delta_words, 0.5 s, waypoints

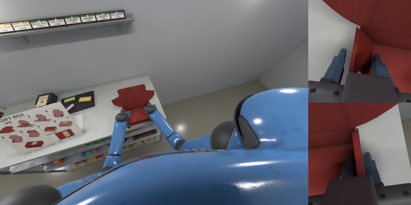R -35 820 460, -7 84 54, 94 -13 31, 22. L -248 804 393, -16 82 55, 96 0 29, 52. Base. Head -17 58. Camera 846, 0 85 53, 100 0 0

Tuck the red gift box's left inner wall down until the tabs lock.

R down 8 away 1 tipaway 1 close 1 L left 6 down 8 near 8 tipaway 0 close 1 B500500500
